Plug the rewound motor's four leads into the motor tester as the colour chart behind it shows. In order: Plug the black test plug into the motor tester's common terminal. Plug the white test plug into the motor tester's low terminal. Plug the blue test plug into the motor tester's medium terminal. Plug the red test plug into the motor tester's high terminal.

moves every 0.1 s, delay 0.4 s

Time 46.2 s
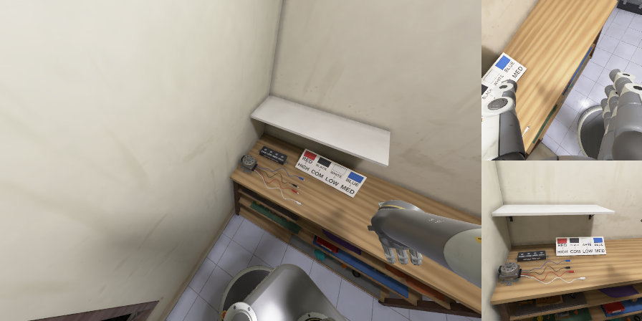C552 R635651289561578514496520402153t500408676i530590678m500590678r470590678e554523227

hold
B502500505
B507500516
B515500532
B522501547
R500501502 B526501559
B529502565
B531502568
R500500501 B531502567
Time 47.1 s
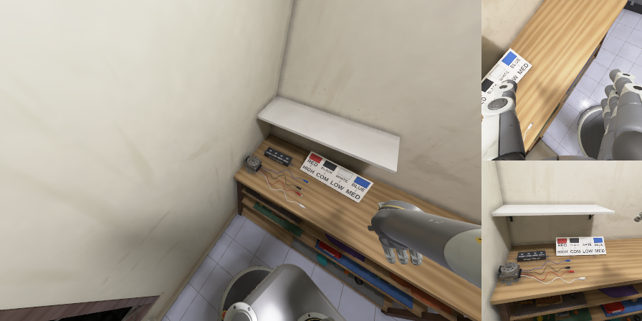C551 R635651289561578514497520402153t500408676i530590678m500590678r470590678e554523227

B529502562
B525501554
R499499499 B519501541
B513501527
R500499498 B506500512
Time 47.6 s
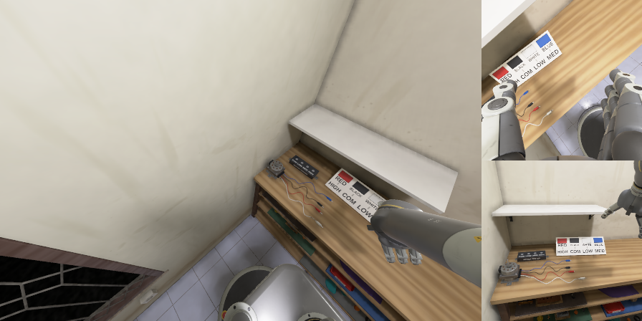C552 R634651289560578514496520402153t500408676i530590678m500590678r470590678e553523227

R501500498
hold
hold
hold
hold
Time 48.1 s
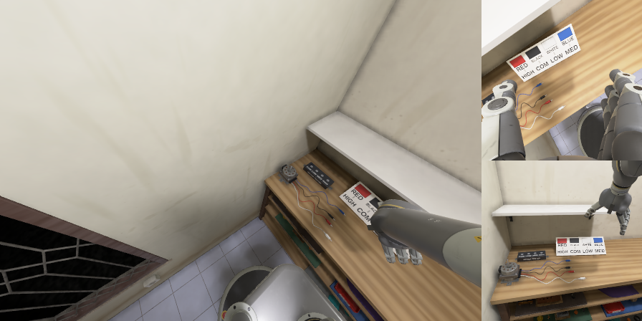C552 R635651289561578514496520402153t500408676i530590678m500590678r470590678e554523227

Ri500505498r500505498
Ri500516492r500516492
Ri500522488r500522488
Ri500523486r500523486
Ri500516489r500516489
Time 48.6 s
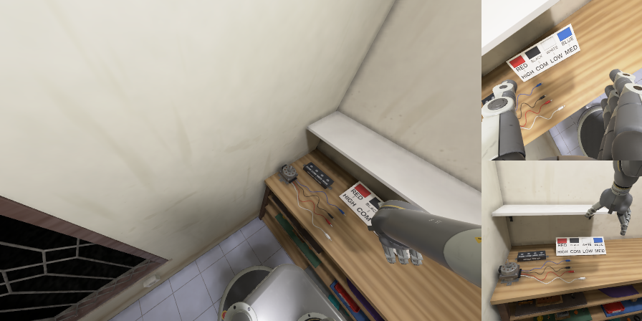C552 R635651289561578514496520402153t500408676i530591678m500590678r470591678e554523227

Ri500513490r500513490
Ri500509493r500509493
hold
Rt500503500m500497500
R500500500497497498500t500512500m500489500
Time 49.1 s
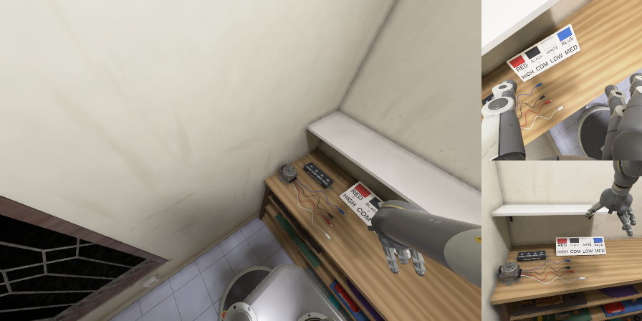C552 R635651289561578514496520402153t500407676i530618663m500590678r470618663e554523227

R500502501494493496500m500488500
R499505503491489494500t500510499m500489499
R499508506487486492500t500508499m500490499
R499513510484485491500t500507500m500489500
R498518513482486492500t500507500m500488500
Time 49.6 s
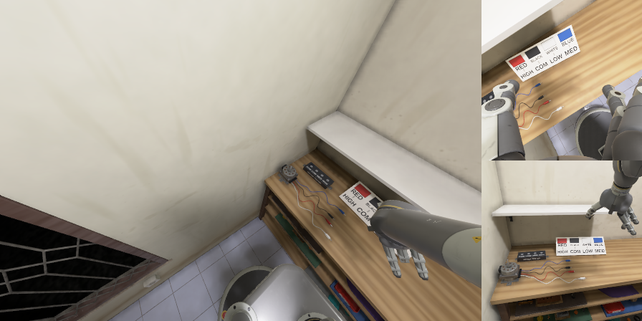C552 R635651289562578513500517401145t500415677i530625657m500583679r470625657e554523227

R498521516480487493500t500507500m500488500
R499522517479488494500t500507500m500488500
R498523518478488495500t500508500m500488500
R498524518478489497500t500508499m500488500
R499524518477491499500t500509499m500488496
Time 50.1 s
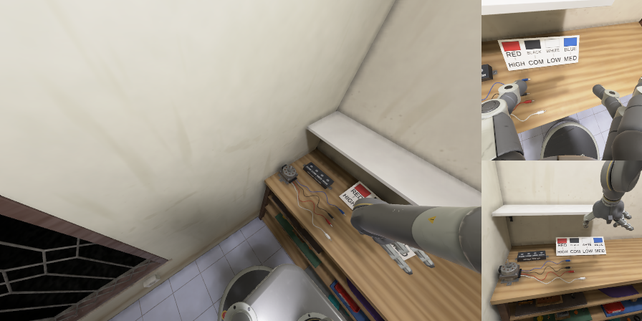C552 R634659295570571508528482406113t500427676i530625657m500563678r470625657e562526242

R500523518477492500500t500509500m500488491
R499523517477492502500t500510500m500487484
R499523517476493503500t500510500m500488486
R499522517476493505500t500510500m500489491
R499522517477493507500t500511494m500490497
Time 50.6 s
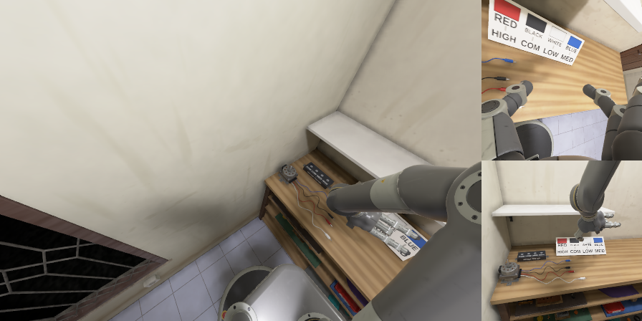C552 R634671303573568493543447427086t500437676i530625657m500546676r470625657e570535262

R500522516478493508500t500512489m500494499
R500522516478493509500t500512486m500495500
R500522516479493511500t500513487m500497500
R500522516480493513500t500510491
R500522516481492514500t500508496
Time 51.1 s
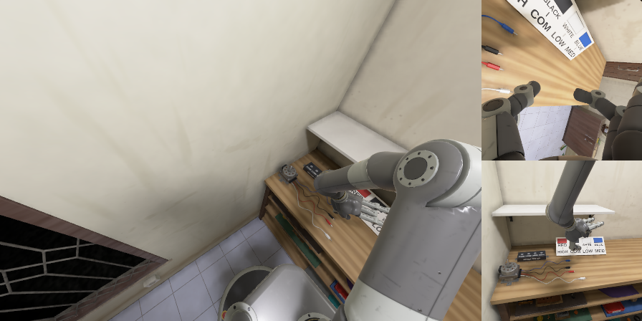C552 R633685313568566470558425468049t500455671i530625657m500527660r470625657e579554283

R500522516482491515500t500506499m500499500
R500523516484490516500t500505501
R500524516486489518500t500504500m500499499
R500524515488488519500t500506499i500498502m500494498r500498502
R501524515490487519500t500500499i500499500m500498500r500499500
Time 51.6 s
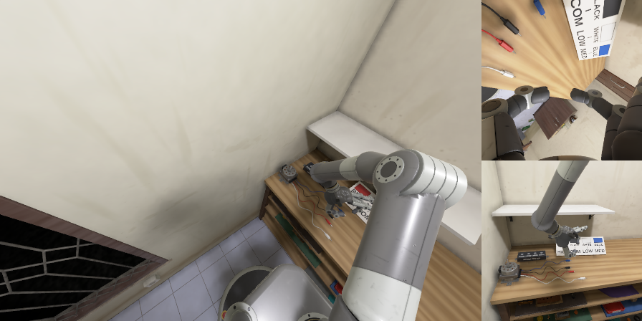C552 R633697322557567453578438506031t500470657i530625657m500524660r470625657e588573293

R500524514493486518500t500503499i500497502m500494498r500497502
R500523513495486517500t500500501i500502498m500503501r500502498
R500521511497488514500t500500501i500503497r500503497
R500520509498490512500i500503497r500503497
R500518507499492509500i500505496r500505496
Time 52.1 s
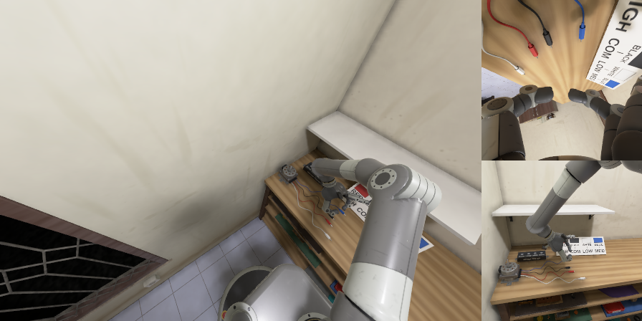C552 R632711330544574449589473537023t500474657i530621660m500520659r470621660e598590296

R500516504500494506500i500505496r500505496
R500509502
hold
hold
R500500500i500501499r500501499
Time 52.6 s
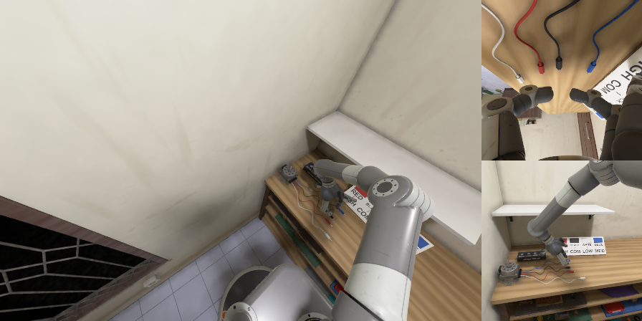C552 R632722335537580452584493553025t500475658i530621660m500523660r470621660e604600295

R500501500
R500508500
R500516500
R500522499
R500523499
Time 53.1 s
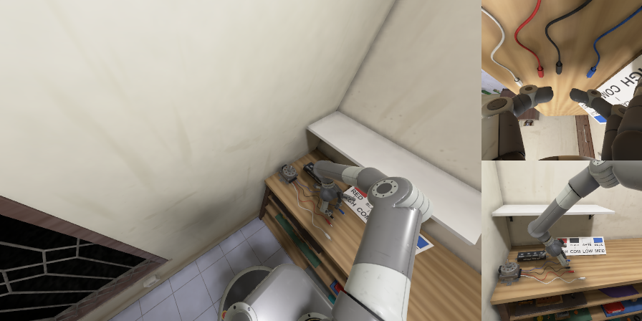C552 R632723335537580453584493554026t500474658i530625657m500523660r470625657e604601295

R500521499
R500517500
R500512500
R500508500
R499505500500500500500
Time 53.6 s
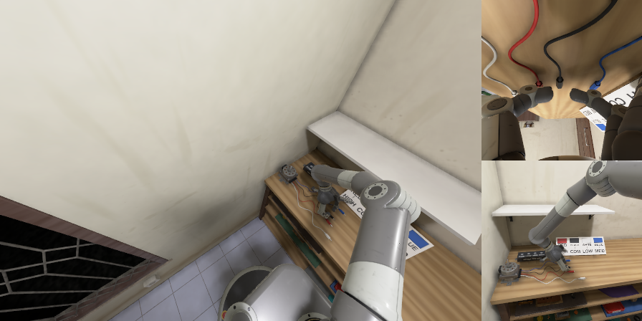C552 R632732335537580453584493554026t500474658i530625657m500523660r470625657e604608296

hold
Ri500498502
hold
Rt500502501m500497500
Rt500504501i500498501m500495500
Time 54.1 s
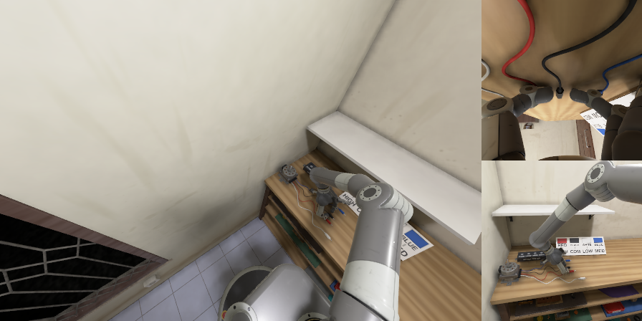C551 R633737335537580453584492554025t500475657i530626656m500523660r470625657e603612298

hold
Rt500504500i500499501m500495500
Rm500495500
Rt500503501
Rt500498501m500495500
Rm500495500
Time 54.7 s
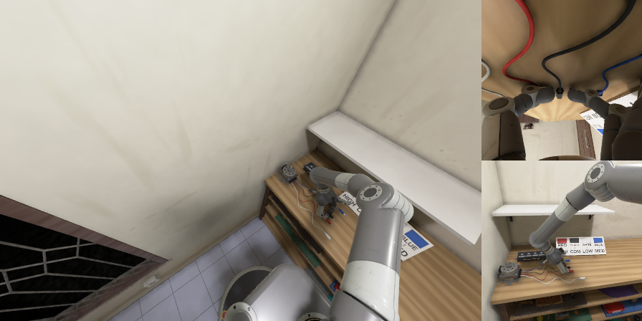C551 R632737335537580453584492553018t500478657i530626655m500518660r470625657e603612298

Rm500495500
Rm500495500
Rm500495500
Rm500495500
Rm500495500
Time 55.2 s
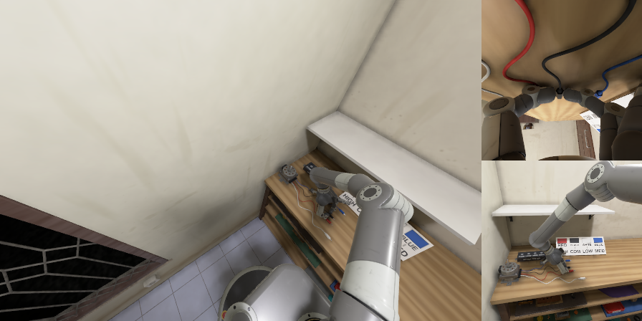C551 R632737335537580453584492554010t500478657i530627655m500511660r470625657e603612298

Rt500503500i500498502m500497498r500499501
Rt500506499i500494505m500495496r500495504
Ri500491508m500494496r500493506
Rr500493506
R500501499i500493506r500492506
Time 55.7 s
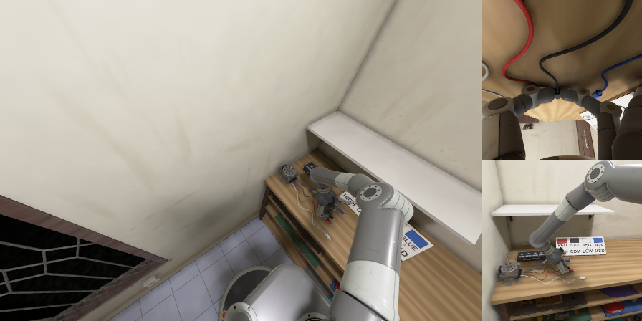C552 R633737336537580453584492554007t500477657i530626656m500507661r470625657e603612297

R499497499i500490508r500492506
R499492498t500506498r500492506
R499487498i500492506m500492496r500492505
R500485499i500492506r500492505
R500486500t500504499i500492505m500494497r500495503
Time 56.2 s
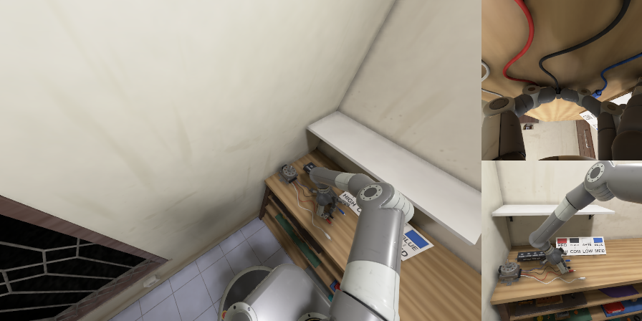C552 R632736335538580454584491554006t500479658i530623658m500508661r470615665e603611297

R500491500t500503499i500492505m500495497
R501495500r500501499
R500498500i500499501r500503498
R500499500i500501499r500504497
hold
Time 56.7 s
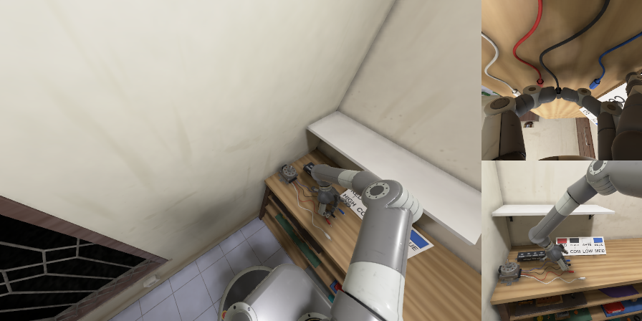C552 R632730335537580453584493554006t500479658i530610668m500508661r470605672e604606296

Ri500502499r500503498
R500499500t500504498i500502499m500494496
R499494505501501497500t500506497i500498502m500491495r500497501
R498487512503502492500i500493504r500493504
R497484521506502486500i500492505m500490494r500492505
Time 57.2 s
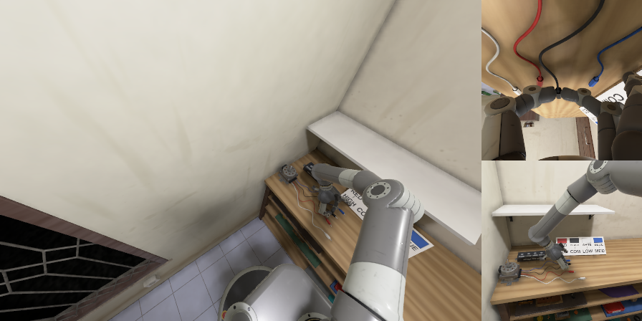C552 R632729335537580453584493554006t500479659i530608669m500508661r470609669e604605296

R495485528509502482500t500507496i500493504m500489493r500493504
R495488533513502481500t500508496i500494503m500487492r500493504
R495490535517501481500t500509495m500486491
R495491534520499484500t500510494i500496502m500484490r500496502
R495492532522498488500t500511494i500496502m500483489r500497501
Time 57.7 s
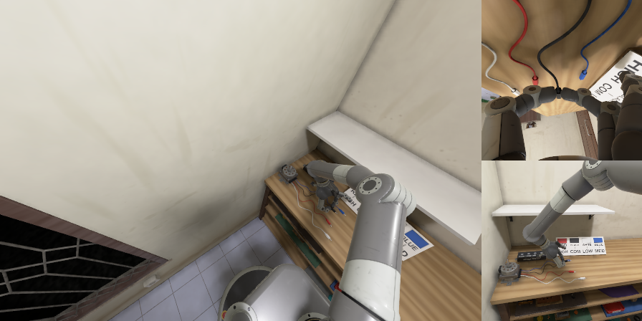C552 R631722344550576458583472549006t500479659i530602673m500508661r470602673e595602301

R497494529524497492500
R498495528525497495500
R498495525525496498500e498481495
R497495524526496500500
R498496522526496503500
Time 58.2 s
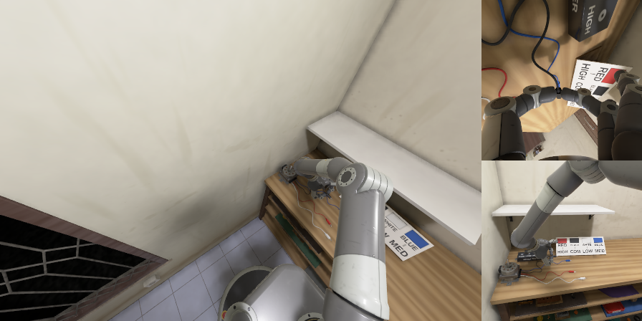C552 R629718361569570483571438533006t500479659i530596676m500508661r470595676e584598306

R498496522525495505500
R499496521525494507500
R499497521525494508500e516493491
R500497522524494509500e525499488
R500498523523494511500
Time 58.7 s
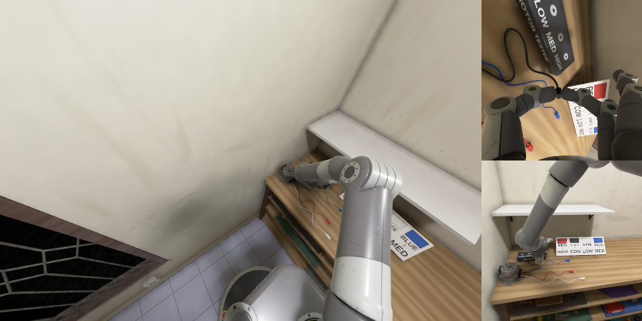C552 R628715377569568524570429502006t500479659i530595676m500508661r470595676e582587303

R499499524522493513500
R500497527521493515500
R500497529519492518500
R501497532517491519500
R502497532513491520500
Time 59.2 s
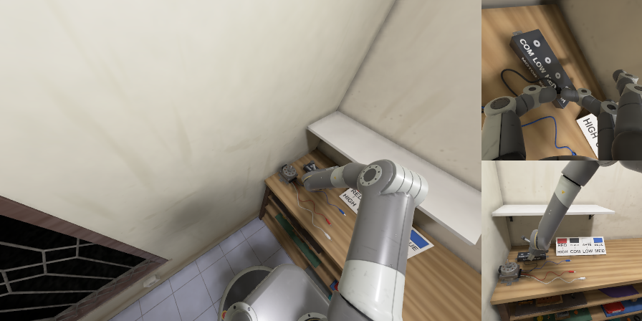C552 R627713391553561559582447481006t500479659i530595676m500508661r470595676e595588297

R503498531508492521500
R503500528505493519500
R503502523503494516500
R504506515501496512500
R503509510501497508500
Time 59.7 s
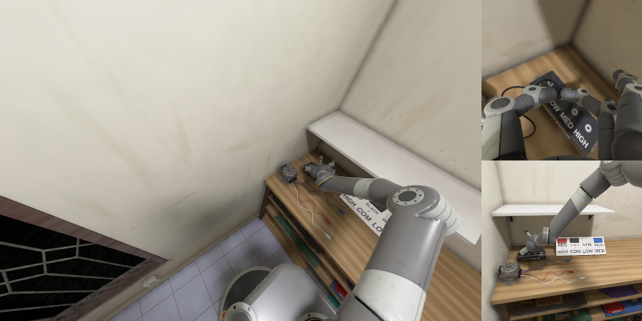C552 R626712409522556579597484484006t500479659i530595676m500508661r470595676e615602286

R501507505501499505500i500499500m500484490r500499500
Rt500510495m500485491
Rt500507497i500499500m500489494r500499501
Rm500490494
hold
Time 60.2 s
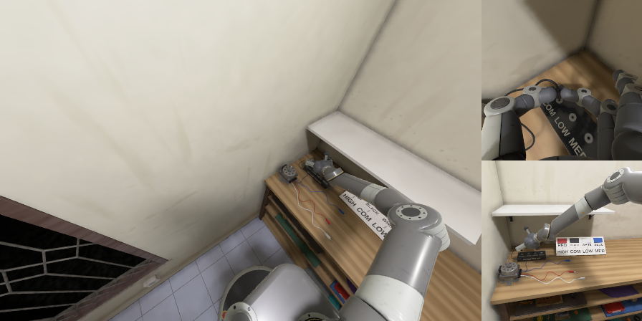C552 R627715417506558582599504490006t500479659i530595676m500508661r470595676e620615282

R501503500500499500500i500501500
R501505499500499501500
R502506499
R501505500
R499505500
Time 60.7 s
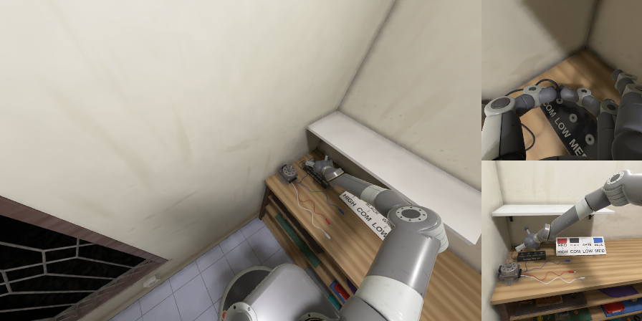C552 R627715417506557582599505490006t500479659i530594677m500508662r470594677e621616282

R499504500
R500502500
R500501500
R500501500
hold
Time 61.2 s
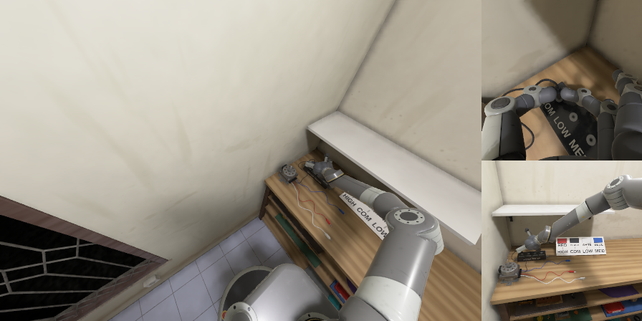C552 R627719417504557582599506490006t500479659i530595677m500508662r470594677e621620281

hold
R500501500
R500502500t500508496m500487493r500501499
R500502500t500509495m500486492
R500503500m500485491
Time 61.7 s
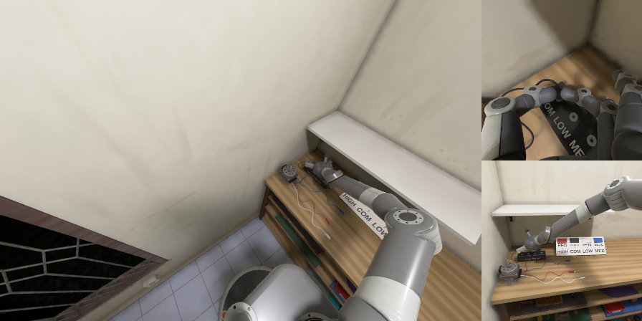C552 R627719417504557582599506490006t500480659i530595677m500508662r470594677e621621281

Rt500511494m500483489
R500504499t500513493m500481487
Rt500514492m500479486
R500505500t500515491m500477484
R500505500t500517490m500475482
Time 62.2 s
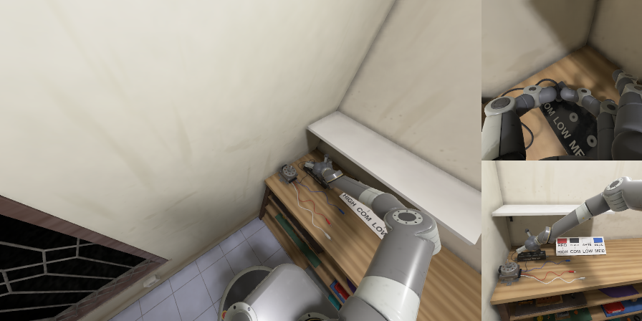C552 R627720417505557582599506490006t500480659i530595677m500508662r470594676e621622281

R500506499
hold
hold
hold
R500504500
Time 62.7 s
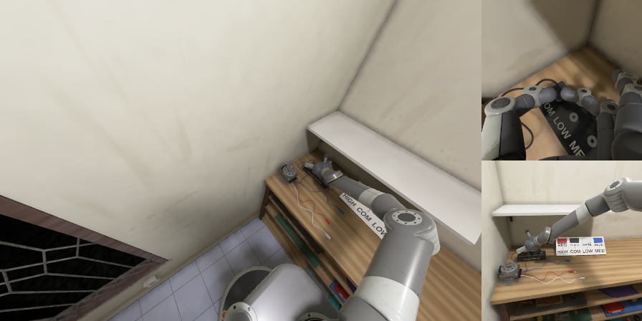C551 R627720417504557582599506490006t500480659i530595677m500508662r470595676e621623281

R500505500
R500507500
R500509500
R500511499
R500511499
hold
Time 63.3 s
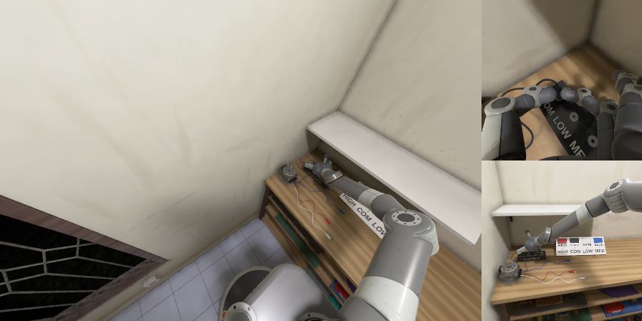C551 R627721418505557582599506490006t500480659i530595677m500508662r470595676e621623281

hold
R500505500498500497500t500515492i500503498m500478484r500503499
R500500500498500494500t500509495i500514492m500490491r500514493
R499497502499500495500t500502498i500517491m500504497r500521488
Rt500500499i500522486m500510499r500516490
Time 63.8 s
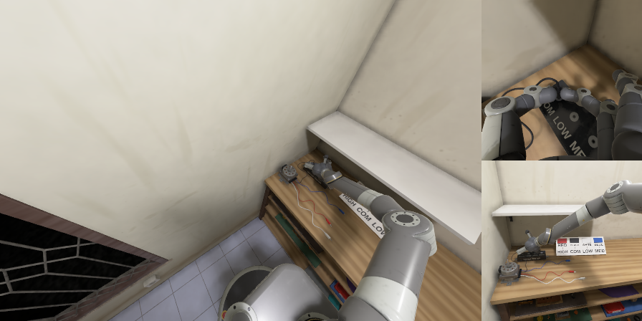C551 R628721418505557582599506490004t500480658i530595677m500508661r470595676e622625281

R499496502i500518487m500511500r500516489
R498497502i500513490m500508501r500512490
R498498503t500499501m500503501
R499499502r500503497
Rm500499500r500503497
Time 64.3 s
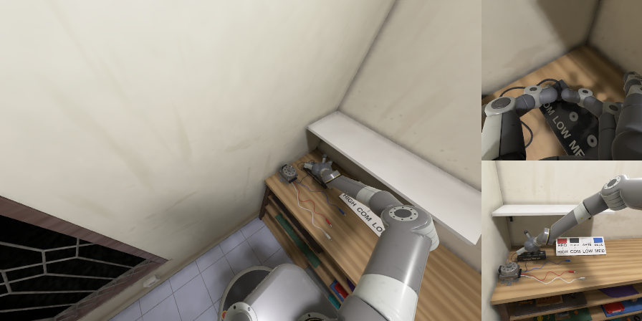C552 R627721417508558581600500490009t500481657i530615665m500513659r470614666e619620284

Rr500503497
hold
Rr500503497
Rt500505500m500496500r500506495
R499500501m500495500
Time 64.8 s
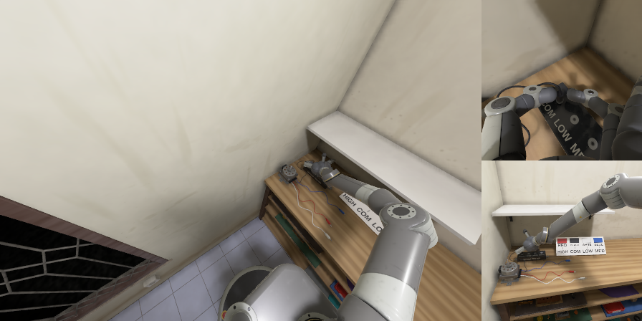C552 R626720418508558581600500490015t500480658i530624658m500518660r470619662e618619284

R498501501t500505500m500495500
Rt500504500m500495500r500503497
Rt500504500m500495500
Rt500503498m500494497
Rt500511492i500498502m500480487r500499501
Rt500516489i500493506m500474482r500495504
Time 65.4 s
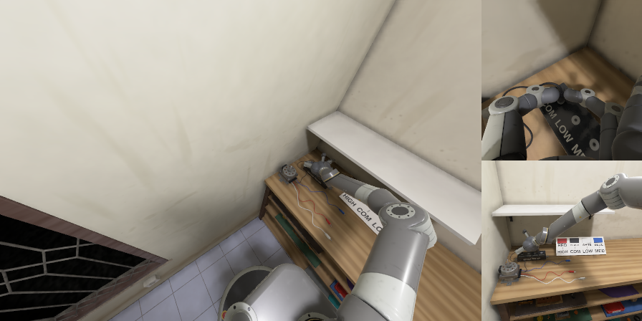C552 R626720419508558581600500490006t500484658i530624658m500513660r470624658e618619285

R500502500t500513492i500490508m500478486r500491507
R500505500t500511493i500490508m500482489r500491507
R500509500t500512493i500491506m500480488r500492506
R500513499t500514491i500493505m500477485r500492505
R500516499t500516489m500474482r500495503
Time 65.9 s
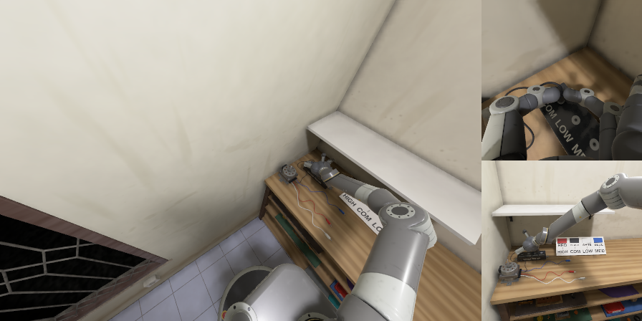C552 R626720419508558581600500490004t500485659i530620661m500513661r470619662e618619285

R500519499t500518488i500495503m500471480r500496502
R500519500t500520486i500497501m500468477r500495503
R500519499t500522485i500498501m500466474r500494503
Ri500496502
Ri500494503r500496502
